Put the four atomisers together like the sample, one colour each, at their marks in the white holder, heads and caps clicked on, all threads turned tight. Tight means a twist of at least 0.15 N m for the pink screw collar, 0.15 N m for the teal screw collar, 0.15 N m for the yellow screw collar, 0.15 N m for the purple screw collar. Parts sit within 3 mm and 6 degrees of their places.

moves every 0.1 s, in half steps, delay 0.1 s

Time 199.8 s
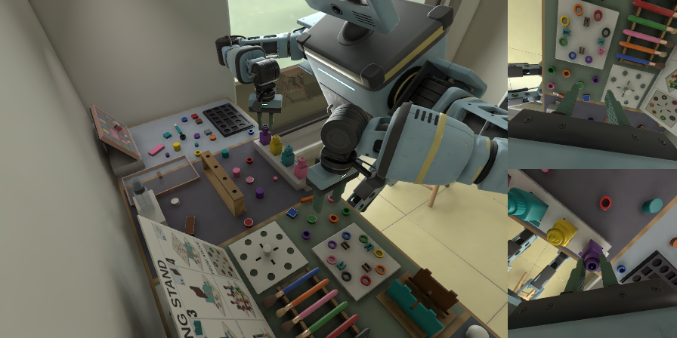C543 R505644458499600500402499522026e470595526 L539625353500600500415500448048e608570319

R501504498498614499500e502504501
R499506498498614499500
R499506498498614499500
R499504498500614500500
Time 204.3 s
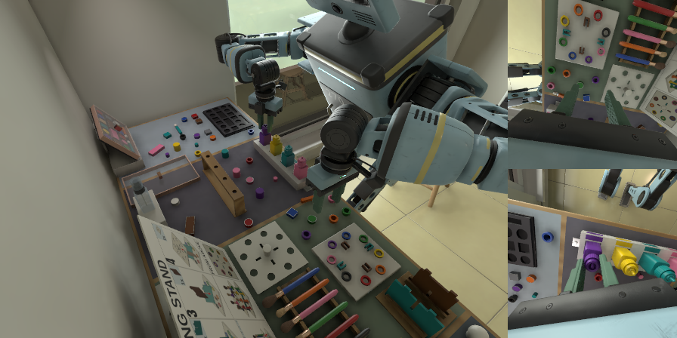C543 R505644457500600500583500444026e470593526 L539625353500600500415500448048e608569319

R500500500500566500500
R501502498500596500490e499498498
R501502498500608500500
R501502498500608500500
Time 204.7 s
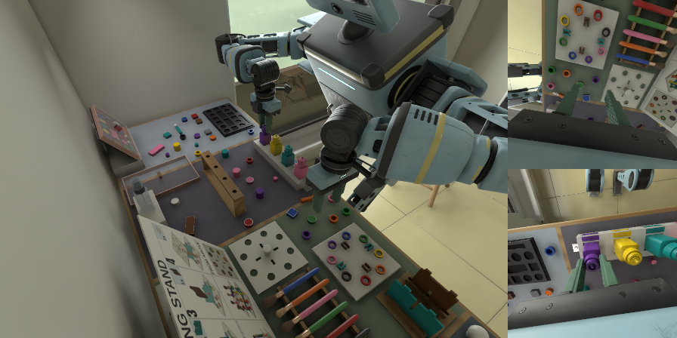C543 R505644457500600500553500415026e470593526 L538625353500600500415500448048e608569319

R500502500500608500500
R500502500498608499500
R500502500498610499500
R501502498500610500500e500500500
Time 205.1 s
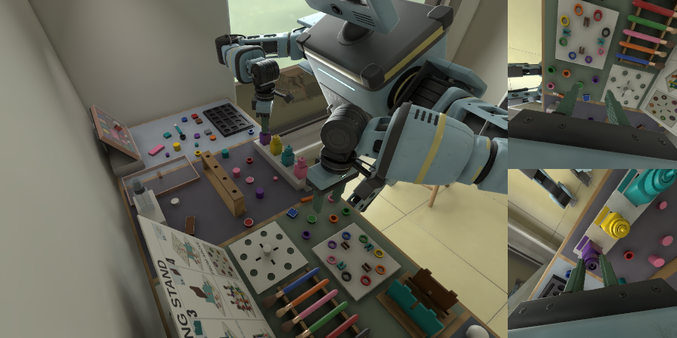C543 R505644457500600500475500403026e470594526 L538625353500600500415500448048e608570319

R501502498500608500500
R501502498500606500500
R502502501498608499500
R502502501499608498500
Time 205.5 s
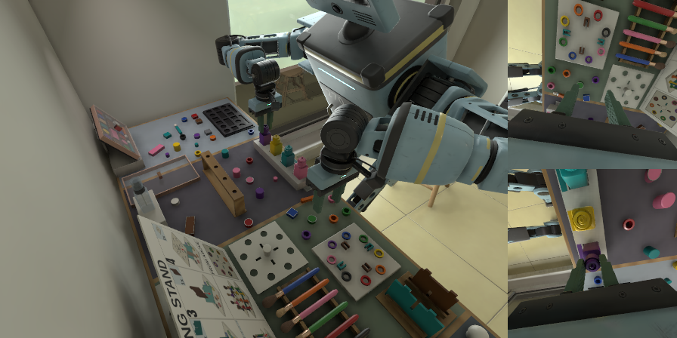C543 R505644457499600500412499452026e470595526 L539625353500600500415500448048e608569319

R501502498499608498500e499502502
R501502498501608498500
R502502499500610500500
R502502499498610499500
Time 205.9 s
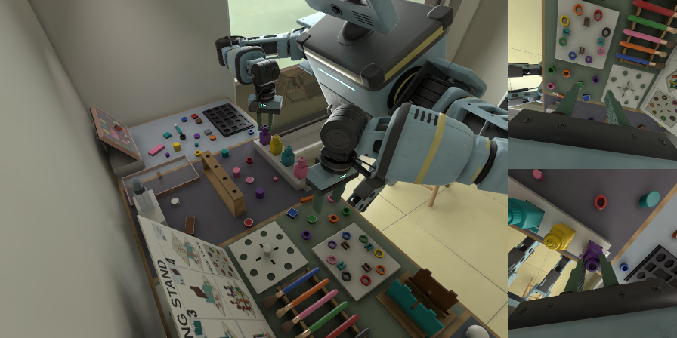C543 R505644457500600500405499531026e470596526 L539625353500600500415500448048e608570319

R502502499498608499500
R501502498499608498500e501502504
R501502498499608498500
R501502498498610499500
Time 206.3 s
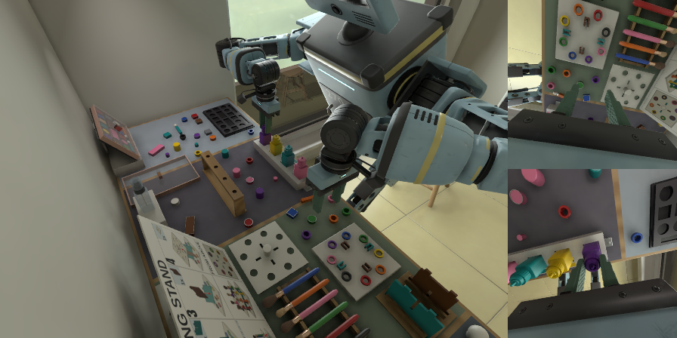C543 R505644457499600501457499590026e470597525 L538625353500600500415500448048e608569319

R501502498498610499500
R501502498498608499500
R501502498498608499500e501504502
R501502498498584499500
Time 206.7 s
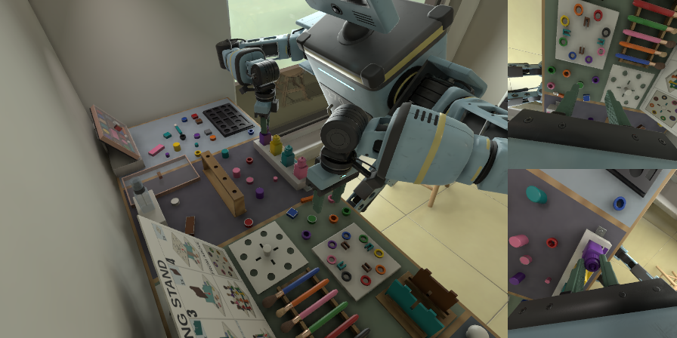C543 R505644457500600501537499593026e470598526 L539625353500600500415500448048e608569319

R501502498498540499500
hold
hold
R501502498498500501510
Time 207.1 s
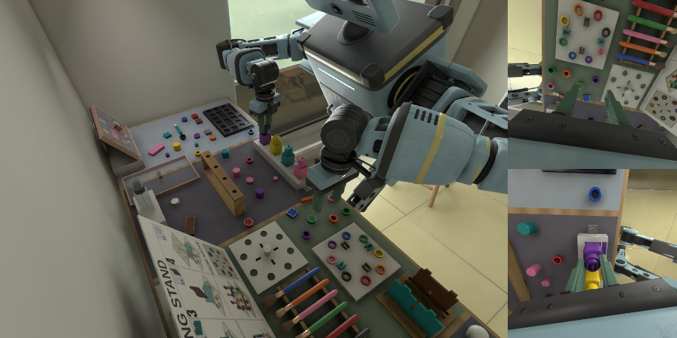C543 R505644457500600501569499572026e470599526 L539625353500600500415500448048e608569319

hold
R500502500500500500500
hold
R500500500500492500500
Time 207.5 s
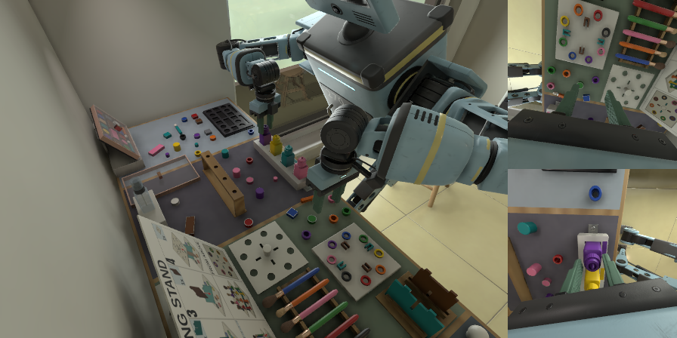C543 R505644457500600500569500572036e470599526 L539625353500600500415500448048e608569319

R500500500500454500500
R500500500500414500500
R500500500500396500500e500492500
R500500500500392500500
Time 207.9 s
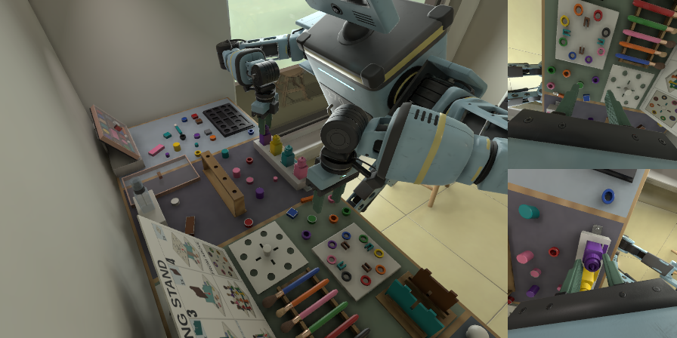C543 R505645457500600500542500591036e470599526 L539625353500600500415500448048e608569319

R500500500500392500500
R500500500500392500500
R500498500500392500500e498490501
R500498500500392500500
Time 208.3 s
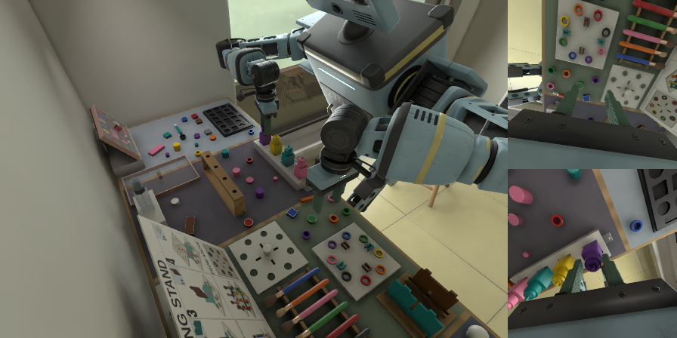C543 R505645457500600500463500593036e470598526 L539625353500600500415500448048e608569319

R500500500500392500500
R500500500500392500500
R500500500500394500500e500490500
R500500500500392500500
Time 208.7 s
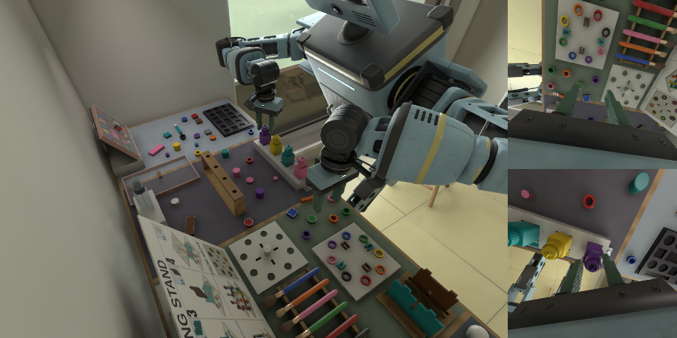C543 R505644457500600499407500536036e470597526 L538625353500600500415500448048e608569319

R500500500502390501500
R500500500502392501500
R500500500500394500500e501494498
R500500500500392500500
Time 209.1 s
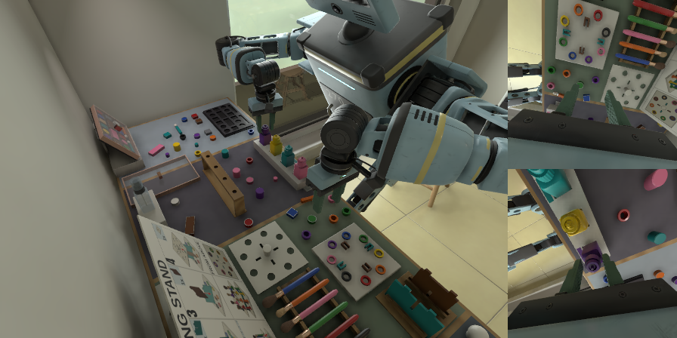C543 R505644457500600500409500458036e470595526 L539625353500600500415500448048e608569319

R500500500500390500500
R500500500500390500500
R500500500500392500500e501494498
R500500500500394500500
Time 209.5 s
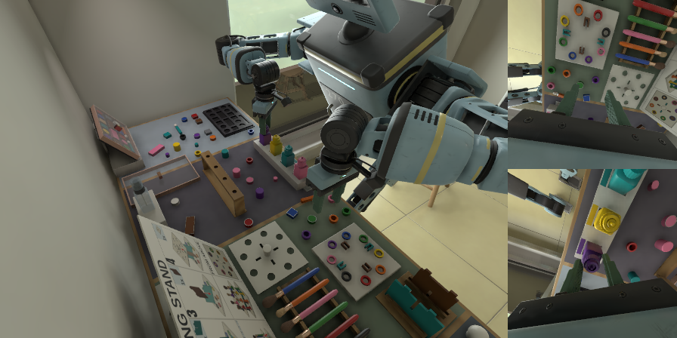C543 R505644457500600500469500405036e470595526 L539625353500600500415500448048e608569319

R500500500500394500500
R500500500500392500500e501494498
R500500500500392500500
R500500500500400500500
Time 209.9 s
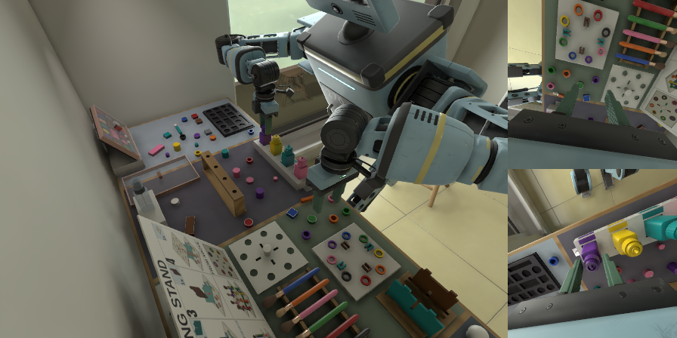C543 R505644457500600500548500412036e470593526 L538625353500600500415500448048e608569319

R500500500500438500500
R500500500500476500483
hold
hold
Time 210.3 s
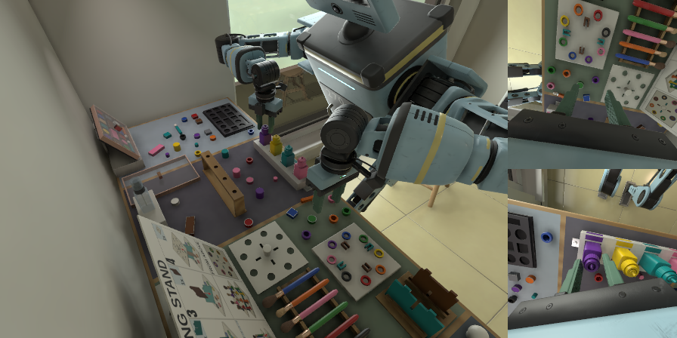C543 R505644457500600500583500445035e470593526 L538625353500600500415500448048e608569319

hold
R500500500500508500500
R500500500500546500500e501496498
R500500500500586500490
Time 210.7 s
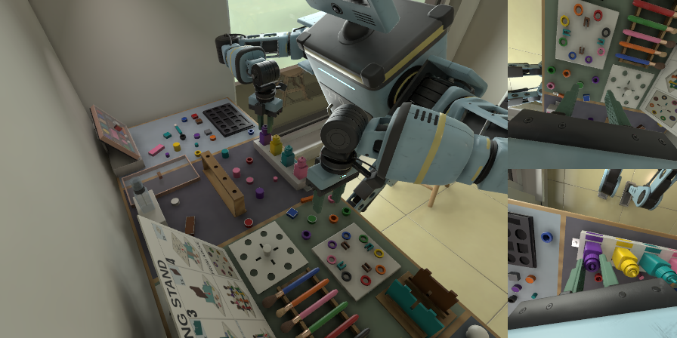C543 R505644457500600500582500443026e470593526 L538625353500600500415500448048e608569319

R501500498500606500500
R501502498498608499500
R501502498498608499500e499500502
R500502500500608500500
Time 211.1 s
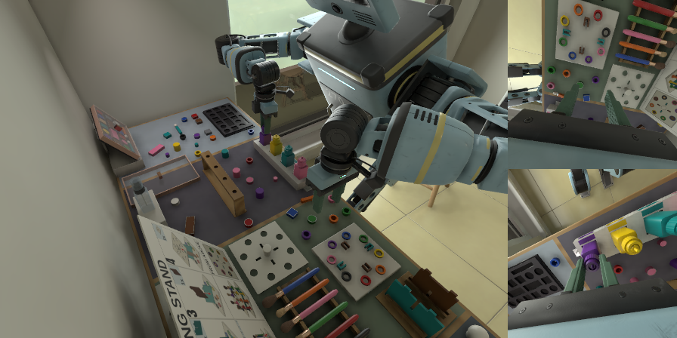C543 R505644457499600500514500401026e470594526 L538625353500600500415500448048e608569319

R500502500500608500500
R501502498498608499500
R502502499498610499500
R502502499499608498500e501502502
